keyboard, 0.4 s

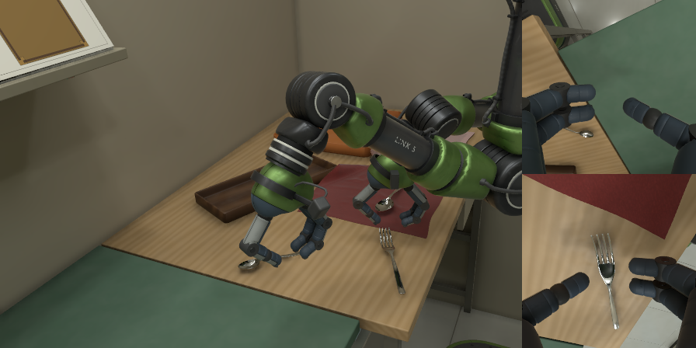R 209 542 870, -1 100 1, 100 1 -9, 38, tips 0 -28 129, 12 27 130, -12 27 131. L -1 423 605, 0 100 0, -85 0 -53, 26, tips 0 22 130, 12 -21 130, -12 -21 130. Base. Camera 593, -4 42 90, 100 10 0

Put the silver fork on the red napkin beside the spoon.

R> a1 f7 s4 L> x1
